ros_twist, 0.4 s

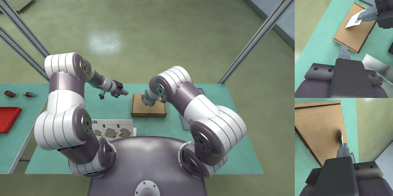R 464 -10 173, 58 -1 -81, 81 -2 58, 0. L 463 145 219, 24 -50 -83, -94 -34 -7, 0. Base. Head 0 58. Camera 12 1 883, 53 0 -85, 0 -100 0

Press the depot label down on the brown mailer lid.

right_twist: {linear: {x: -0.066, y: 0.001, z: -0.069}, angular: {x: 0.00, y: 0.00, z: 0.00}}
right_gripper: {position: 0.000}
left_twist: {linear: {x: 0.077, y: -0.100, z: -0.124}, angular: {x: -0.56, y: -0.23, z: 0.17}}
left_gripper: {position: 0.000}
cmd_vel: {linear: {x: 0.000, y: 0.000}, angular: {z: 0.000}}
head: {pan: 0.00, tilt: 0.00}
